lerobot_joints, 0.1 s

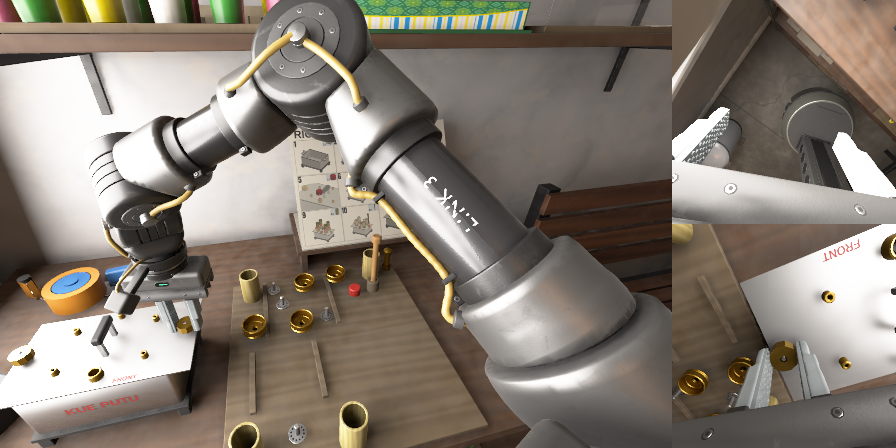R joints 125 -3 -132 87 -47 37 -151, 556 -44 132, 1 0 -100, 47 88 1, 26. L joints -9 135 30 126 -72 44 155, 361 396 281, 0 0 -100, 10 -99 0, 110. Torso joints 603. Base. Head -34 32. Camera 124 -50 541, 70 -48 -52, -56 -83 0
{"right_j1.pos": 125.3, "right_j2.pos": -2.9, "right_j3.pos": -132.5, "right_j4.pos": 87.0, "right_j5.pos": -46.8, "right_j6.pos": 36.9, "right_j7.pos": -151.1, "right_grip.pos": 24, "left_j1.pos": -8.9, "left_j2.pos": 134.6, "left_j3.pos": 30.0, "left_j4.pos": 125.8, "left_j5.pos": -71.7, "left_j6.pos": 43.7, "left_j7.pos": 154.9, "left_grip.pos": 100, "t1.pos": 603.1, "forward.pos": 0.0, "left.pos": 0.0, "turn_left.pos": 0.0, "pan.pos": -34.4, "tilt.pos": 31.7}

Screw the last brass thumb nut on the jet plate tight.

{"right_j1.pos": 123.2, "right_j2.pos": -1.4, "right_j3.pos": -128.4, "right_j4.pos": 86.1, "right_j5.pos": -52.3, "right_j6.pos": 35.5, "right_j7.pos": -130.9, "right_grip.pos": 0, "left_j1.pos": -8.9, "left_j2.pos": 134.6, "left_j3.pos": 30.0, "left_j4.pos": 125.8, "left_j5.pos": -71.7, "left_j6.pos": 43.8, "left_j7.pos": 155.0, "left_grip.pos": 100, "t1.pos": 603.1, "forward.pos": 0.0, "left.pos": 0.0, "turn_left.pos": 0.0, "pan.pos": -34.4, "tilt.pos": 31.7}
